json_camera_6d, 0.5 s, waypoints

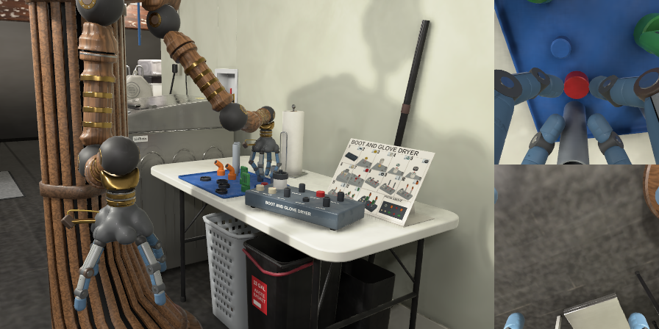R -268 257 974, -2 98 20, 58 -16 80, 195, tips 0 -110 179, 109 0 179, 0 109 179, -109 0 179. L 86 42 2147, -2 98 20, -94 -8 32, 44, tips 0 32 179, 32 0 179, 0 -32 179, -31 0 179. Base. Camera 547, 2 -98 -20
{"right": {"position": [-0.268, 0.257, 0.974], "rotation": [-0.815, -0.132, 0.564, 0.579, -0.157, 0.800], "gripper": 0.195, "thumb": [0.000, -0.110, 0.179], "index": [0.109, 0.000, 0.179], "middle": [0.000, 0.109, 0.179], "ring": [-0.109, 0.000, 0.179]}, "left": {"position": [0.086, 0.042, 2.147], "rotation": [-0.333, 0.180, -0.926, -0.943, -0.083, 0.323], "gripper": 0.044, "thumb": [0.000, 0.032, 0.179], "index": [0.032, 0.000, 0.179], "middle": [0.000, -0.032, 0.179], "ring": [-0.031, 0.000, 0.179]}, "base": [0.000, 0.000, 0.000]}

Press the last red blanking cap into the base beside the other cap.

{"right": {"position": [-0.268, 0.257, 0.974], "rotation": [-0.815, -0.133, 0.563, 0.579, -0.157, 0.800], "gripper": 0.195, "thumb": [0.000, -0.110, 0.179], "index": [0.109, 0.000, 0.179], "middle": [0.000, 0.109, 0.179], "ring": [-0.109, 0.000, 0.179]}, "left": {"position": [0.086, 0.071, 2.153], "rotation": [-0.333, 0.184, -0.925, -0.943, -0.085, 0.323], "gripper": 0.044, "thumb": [0.000, 0.032, 0.178], "index": [0.032, 0.000, 0.179], "middle": [0.000, -0.032, 0.179], "ring": [-0.031, 0.000, 0.179]}, "base": [0.000, 0.000, 0.000]}
